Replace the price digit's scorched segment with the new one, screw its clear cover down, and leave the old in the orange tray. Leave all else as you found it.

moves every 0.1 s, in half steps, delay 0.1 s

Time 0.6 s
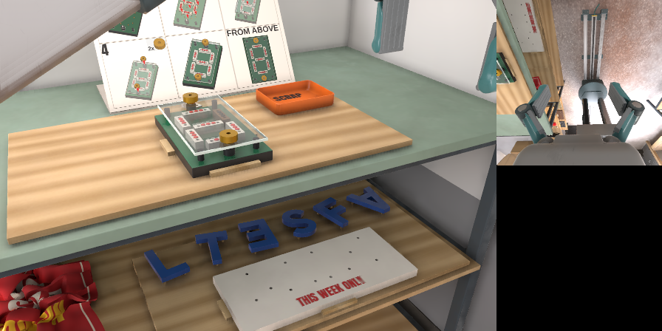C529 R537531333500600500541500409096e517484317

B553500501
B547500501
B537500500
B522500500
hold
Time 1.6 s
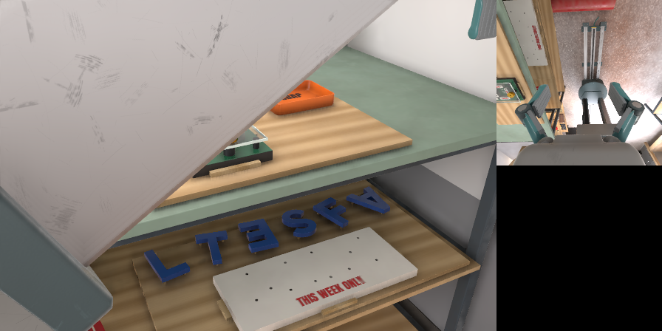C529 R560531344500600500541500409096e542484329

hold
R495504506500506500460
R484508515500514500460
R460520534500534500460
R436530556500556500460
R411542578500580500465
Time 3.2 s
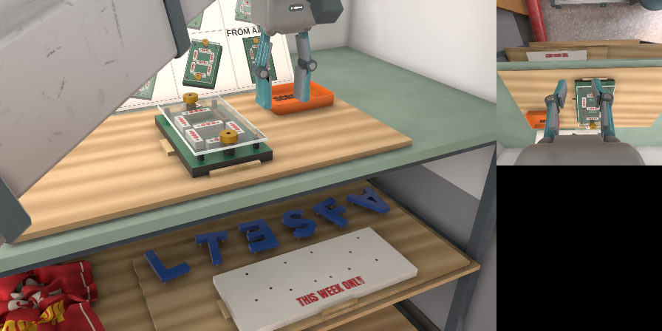C529 R511556388500600500409500458043e499506367

R407544580500584500500
R435532558502560501500
R462520535502538501500
R482508516502520501500
hold
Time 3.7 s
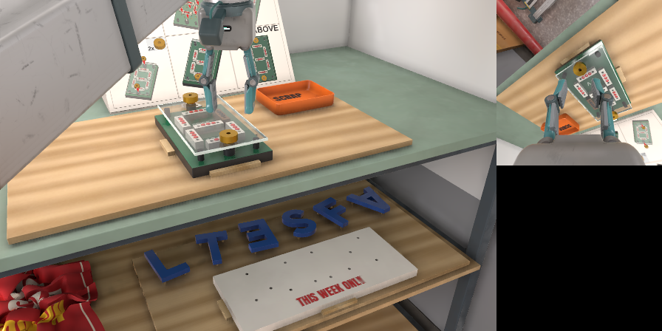C529 R492565404500600500401500514043e483513382

hold
hold
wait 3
R500508496
R501516489
R500536480
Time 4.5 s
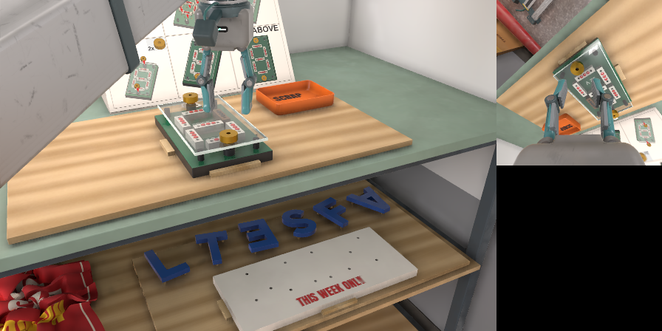C529 R492565404500600500401500516043e483514382

R501548474
R501548478500502500500
R501536487
hold
R500510500
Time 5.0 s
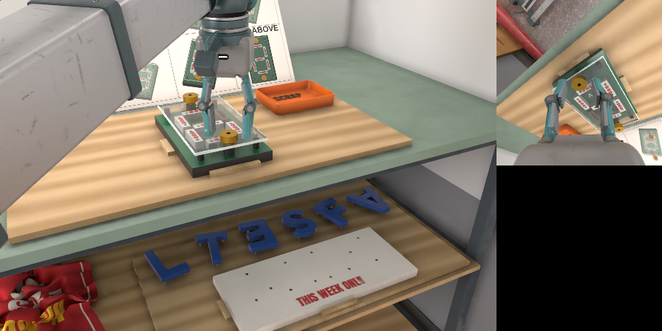C529 R492573400500600500401500517043e483521378

hold
R500500500500500500476
hold
hold
hold
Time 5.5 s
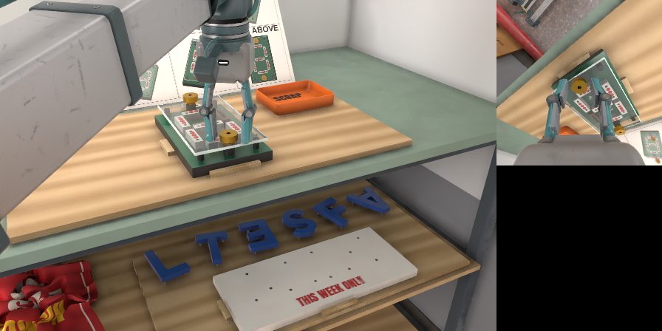C529 R492575400500600500401500517035e483522378

hold
hold
hold
R500500500500500500490
hold
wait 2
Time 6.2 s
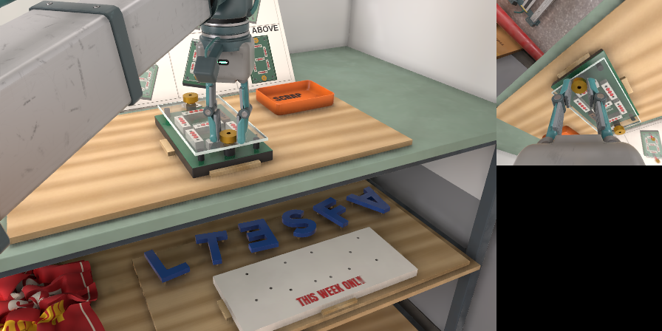C529 R492574400500600500401500517027e483522377

hold
hold
R500500500500450500500
R500500500500400500500
R500500500500364500500
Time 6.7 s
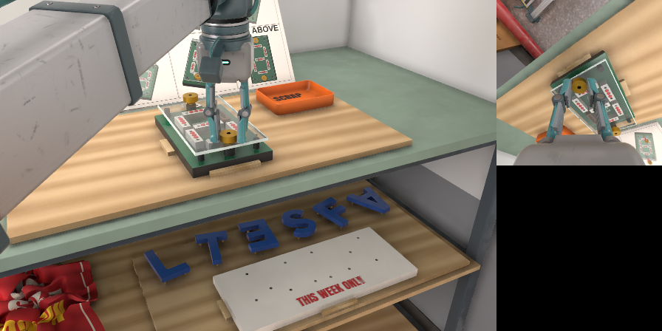C529 R492574400500600500400500503026e483522378

R500500500500354500500
R500500500500350500500
R500500500500350500500
R502500501500350500500
R502500501500350500500
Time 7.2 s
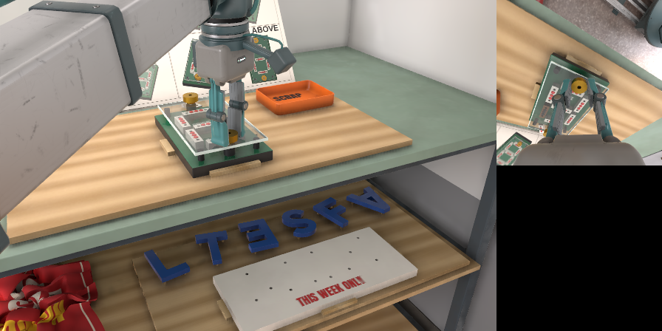C529 R492574400500600500442500419026e483522378

R502500501500348500500
R502500501500348500500
R502500501500350500500
R502500501500350500500
R502500501500350500500
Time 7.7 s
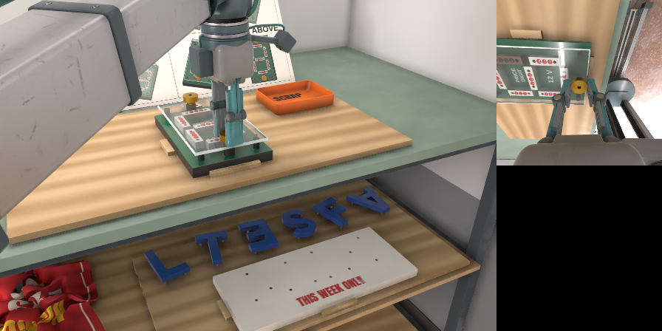C529 R492574400500600500558500418026e482522378

R501500503500350500500
R501500503500350500500
R501500503500350500500
R501500503502348501500
R501500503502348501500
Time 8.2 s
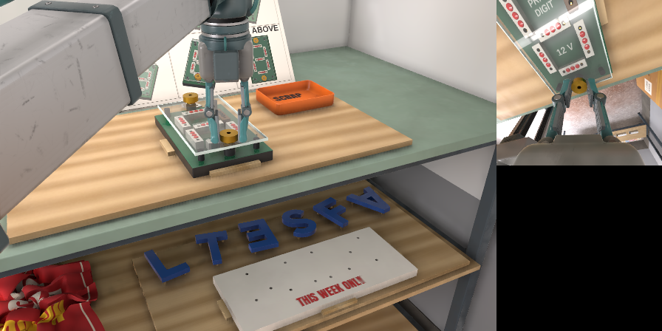C529 R492574400500600499600500505026e482522378

R499500502502350501500
R499500502500350500500
R499500502500350500500
R499500502500350500500
R499500502500350500500
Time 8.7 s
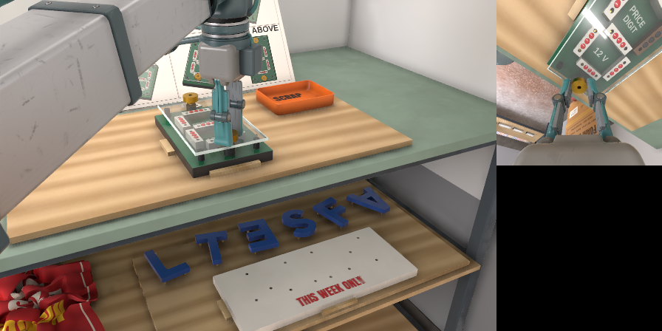C529 R492574400500600500528500596026e482522377

R499500502500348500500
R499500502500348500500
R500500500500358500500
R500500500500400500500
R500500500500446500500
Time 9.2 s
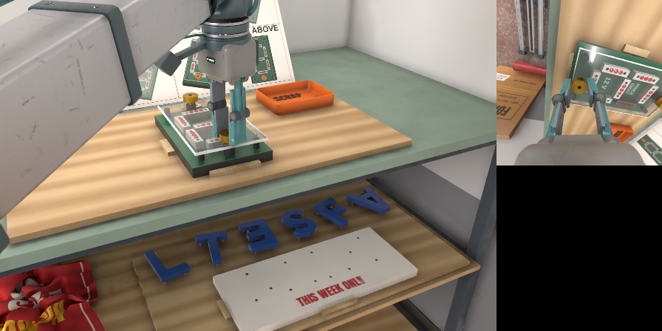C529 R492574400500600500435500576026e483522377

hold
hold
hold
hold
R500500500500550500510
R500500500500600500500
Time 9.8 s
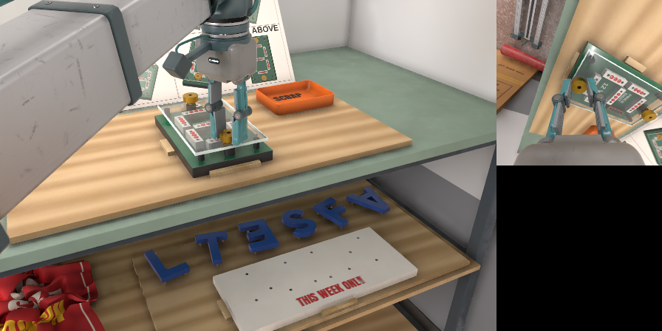C529 R492574400500600500419500558026e483522377

R500500500500636500500
R500500500500648500500
R500500500500650500500
R500500500500650500500
R500500500500650500500
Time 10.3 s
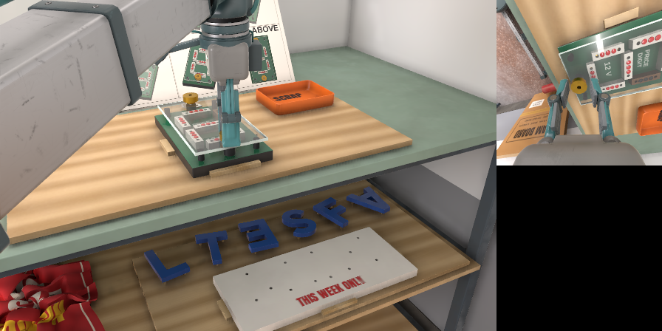C529 R492574400500600500495500600037e483522377

R500500500500650500500
R500500500500650500500
R500500500500650500500
R500500500500650500500
R500500500500650500500
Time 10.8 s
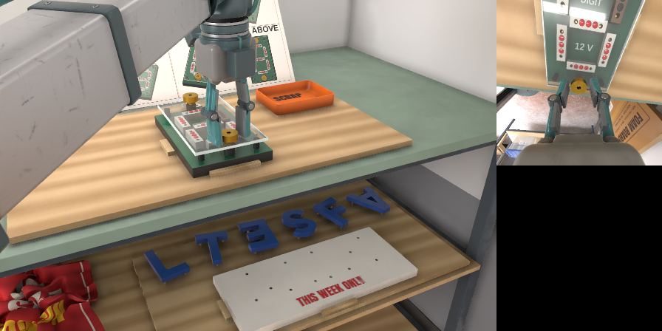C529 R492574400500600500588500548037e482522378

R500500500500650500500
R500500500500652500500
R500500500500652500500
R500500500502650501500
R500500500502650501500
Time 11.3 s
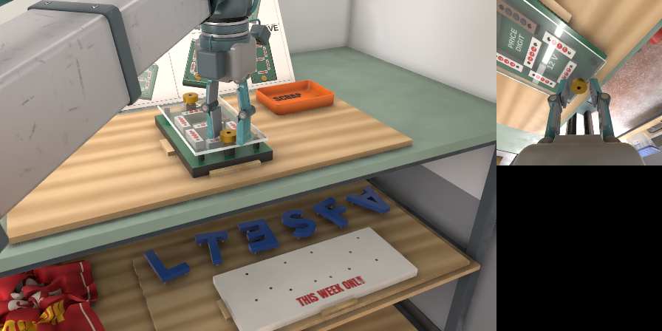C529 R492574400500600500581499441037e482522378

R500500500500650500500
R500500500500650500500
R500500500500650500500
R500500500500650500500
R500500500500650500500
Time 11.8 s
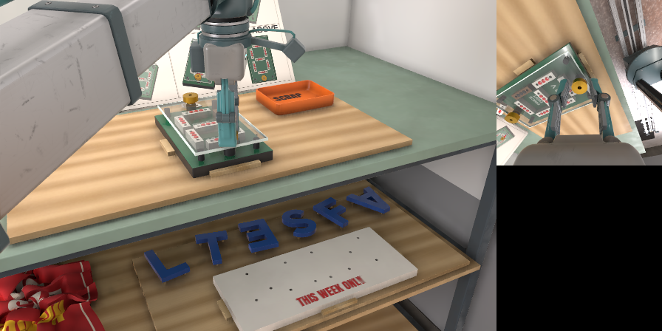C529 R492574400500600500483500401037e483522378

R500500500500650500500
R500500500500650500500
R500500500500650500500
R500500500500634500483
R500500500500552500500
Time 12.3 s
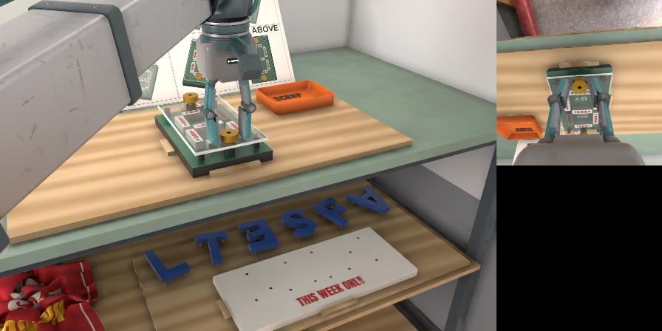C529 R492574400500600500404500472037e483522378

R500500500500456500500
R500500500500386500500
R500500500500360500500
R500500500500352500500
R500500500500350500500
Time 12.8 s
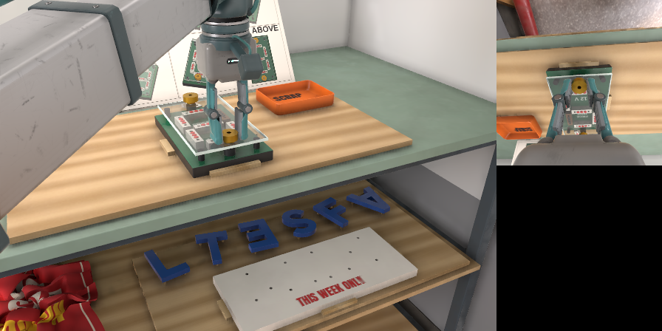C529 R492574400500600500408500461026e483522378

R500500500500350500492
R500500500500350500500
R500500500500350500500
R500500500500350500500
R500500500500350500500
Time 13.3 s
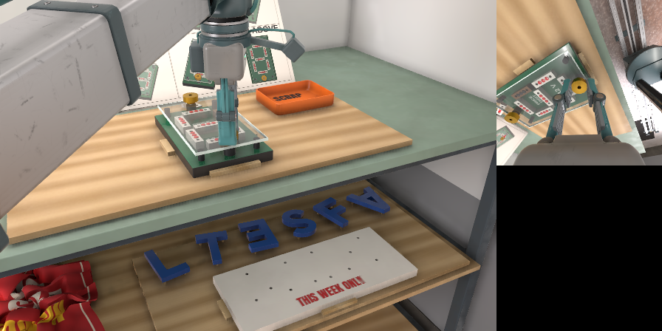C529 R492574400500600500494500400025e482522378

R500500500500348500500
R500500500500348500500
R499500502500350500500
R499500502500350500500
R499500502500350500500
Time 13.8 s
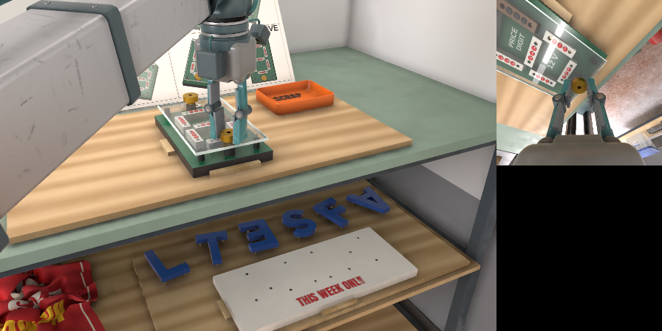C529 R492574400500600500587500452025e482522377

R499500502500350500500
R499500502500350500500
R499500502500348500500
R499500502500348500500
R499500502500350500500
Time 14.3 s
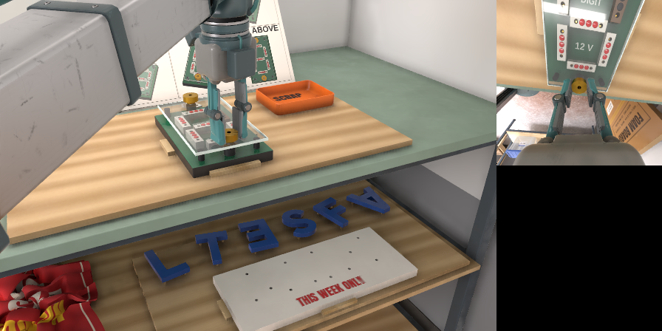C529 R492574400500600500575500566025e483522377

R499500502500350500500
R499500502500350500500
R499500502500348500500
R499500502500350500500
R499500502500358500500
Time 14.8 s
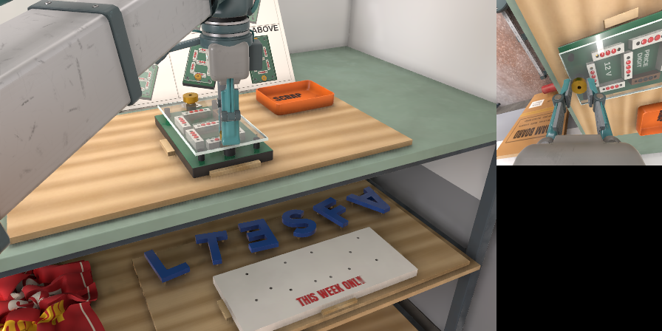C529 R492574400500600500473500596025e483522377

R500500500500400500500
R500500500500446500500
hold
hold
hold
